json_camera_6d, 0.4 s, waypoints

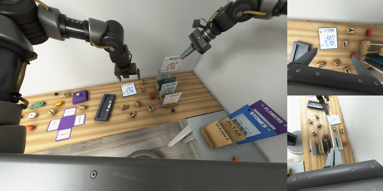R 217 -219 531, -53 43 73, -20 -90 39, 2. L -90 -109 611, 6 35 94, 100 -4 -5, 110. Base. Camera 1402, 0 -60 -80
{"right": {"position": [0.217, -0.219, 0.531], "rotation": [-0.823, -0.061, -0.565, -0.199, -0.900, 0.387], "gripper": 0.002}, "left": {"position": [-0.090, -0.109, 0.611], "rotation": [-0.022, -0.938, 0.347, 0.998, -0.043, -0.053], "gripper": 0.110}, "base": [0.000, 0.000, 0.000]}

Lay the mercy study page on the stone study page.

{"right": {"position": [0.177, -0.215, 0.516], "rotation": [-0.831, -0.305, -0.465, -0.052, -0.790, 0.610], "gripper": 0.001}, "left": {"position": [-0.074, -0.110, 0.571], "rotation": [0.099, -0.974, 0.204, 0.987, 0.070, -0.146], "gripper": 0.110}, "base": [0.000, 0.000, 0.000]}
